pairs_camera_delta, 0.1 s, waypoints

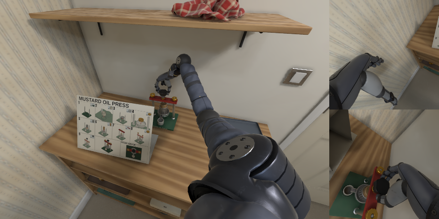R -8 -106 807, 0 76 65, -88 -31 36, 42, tips 15 18 124, 24 75 125, 6 75 125, -10 41 61, -21 39 56. L -542 133 215, 0 75 66, 73 45 -51, 96, tips 15 12 123, 21 -106 124, 4 -106 125, -13 -107 122, -28 -104 102. Base. Head -47 41. Camera 669, 0 -75 -66

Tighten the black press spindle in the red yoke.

R: position x=-1 y=-1 z=+0 rotation rx=+0.0 ry=+20.0 rz=+17.4 grip=-15 thumb thumb_x=+2 thumb_y=+24 thumb_z=-6 index index_x=-2 index_y=-13 index_z=-3 middle middle_x=+0 middle_y=-12 middle_z=-3 ring ring_x=+0 ring_y=+0 ring_z=-3 little little_x=+0 little_y=+0 little_z=-2 | L: position x=+0 y=+0 z=+0 | base forward=+0 left=+0 turn_left=+0.0 | head pan=+0.1 tilt=+0.0
